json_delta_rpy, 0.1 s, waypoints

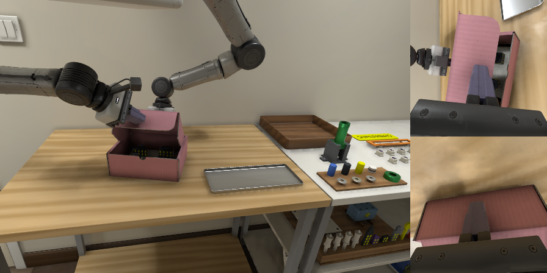R 162 -238 863, -23 25 -94, -72 -69 0, 0. L 36 -89 1000, -3 -79 -61, -52 54 -66, 0. Base. Camera -543 204 1239, 66 -63 -41, -67 -74 5

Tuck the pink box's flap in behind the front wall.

{"right": {"position": {"x": -2.4, "y": 2.6, "z": -1.6}, "rotation": {"roll": 0.3, "pitch": 0.1, "yaw": -0.1}}, "left": {"position": {"x": -5.3, "y": 4.7, "z": -23.5}}, "base": {"forward": -0.2, "left": -0.1, "turn_left": 0.0}}
